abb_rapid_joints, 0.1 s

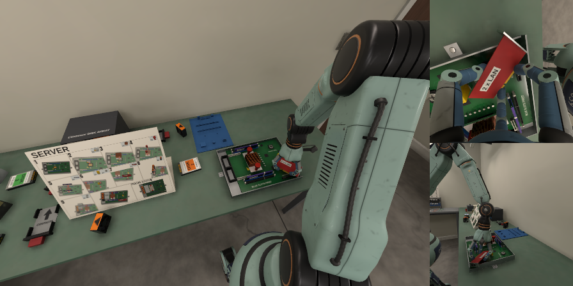R joints 30 30 120 -9 33 -156, 304 -228 36, -19 -5 -98, -68 73 9, 51, tips 0 -34 146, 28 18 146, -30 17 146. Torso joints 300. Base. Camera 43 190 695, 59 -17 -79, -27 -96 0
MoveAbsJ [30.4,30.2,119.9,-8.7,32.8,-156.2], vmax, fine, tool0;
g_MoveTo 51.1;
Set_thumb [0.0,-33.6,145.6];
Set_index [27.7,17.7,145.9];
Set_middle [-29.7,17.1,145.8];
Set_torso [300.0];
Set_base [0.0,0.0,0.0];

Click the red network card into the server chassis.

MoveAbsJ [30.5,29.2,120.1,-8.8,33.5,-156.5], vmax, fine, tool0;
g_MoveTo 49.2;
Set_thumb [0.0,-32.3,145.5];
Set_index [30.7,14.7,145.9];
Set_middle [-28.7,15.1,145.8];
Set_base [0.1,0.2,0.0];
